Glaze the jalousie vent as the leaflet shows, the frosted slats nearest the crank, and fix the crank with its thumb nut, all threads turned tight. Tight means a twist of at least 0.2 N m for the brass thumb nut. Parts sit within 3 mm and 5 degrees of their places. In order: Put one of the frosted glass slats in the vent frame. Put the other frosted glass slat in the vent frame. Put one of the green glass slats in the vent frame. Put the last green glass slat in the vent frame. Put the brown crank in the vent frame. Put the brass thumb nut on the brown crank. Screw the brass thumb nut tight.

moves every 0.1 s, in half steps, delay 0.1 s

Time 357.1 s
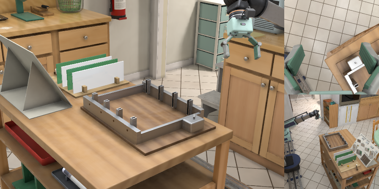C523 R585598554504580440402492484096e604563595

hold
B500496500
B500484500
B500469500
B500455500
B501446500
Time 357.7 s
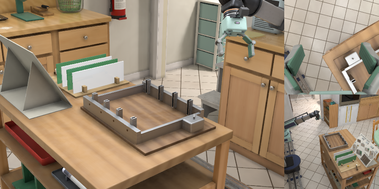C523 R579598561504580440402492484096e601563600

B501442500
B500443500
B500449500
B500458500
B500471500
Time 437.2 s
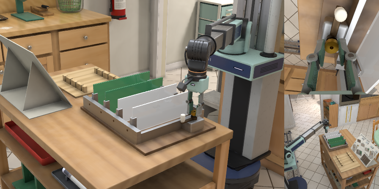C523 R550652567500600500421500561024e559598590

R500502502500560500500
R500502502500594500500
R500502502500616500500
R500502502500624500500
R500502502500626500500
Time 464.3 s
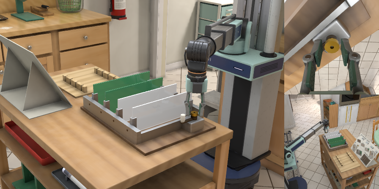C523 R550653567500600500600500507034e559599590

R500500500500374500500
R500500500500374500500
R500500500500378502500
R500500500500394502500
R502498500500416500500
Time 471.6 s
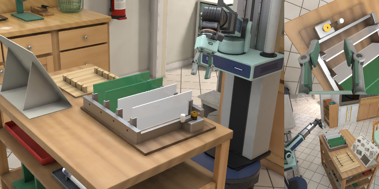C523 R556621582479582447409464480045e576581634

hold
hold
hold
hold
hold
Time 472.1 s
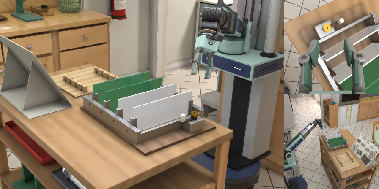C523 R556621582479582447409464480045e576581634

done
